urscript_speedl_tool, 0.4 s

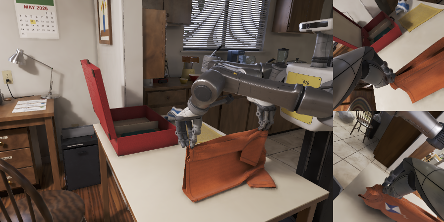R 420 332 864, 4 100 -8, 47 -9 -88, 0, tips 17 43 135, 25 56 136, 6 54 134, -11 51 132. L 91 331 688, 4 100 -8, 47 -9 -88, 0, tips 17 -43 134, 25 -49 134, 9 -55 137, -11 -51 132. Base. Camera 522, 1 30 95, 100 -3 0

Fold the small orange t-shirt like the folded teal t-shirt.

speedl(in_tool([-0.001, -0.100, 0.079, -0.11, -0.01, -0.01]), a=5) # right
rq_move(255) # right
set_thumb([0.000, 0.000, 0.000]) # right
set_index([0.000, 0.000, 0.000]) # right
set_middle([0.000, 0.000, 0.000]) # right
set_ring([0.000, 0.000, 0.000]) # right
speedl(in_tool([0.001, -0.098, 0.080, -0.11, 0.00, 0.00]), a=5) # left
rq_move(255) # left
set_thumb([0.000, 0.000, 0.000]) # left
set_index([0.000, 0.000, 0.000]) # left
set_middle([0.000, 0.000, 0.000]) # left
set_ring([0.000, 0.000, 0.000]) # left
set_base([0.000, 0.000, 0.000])
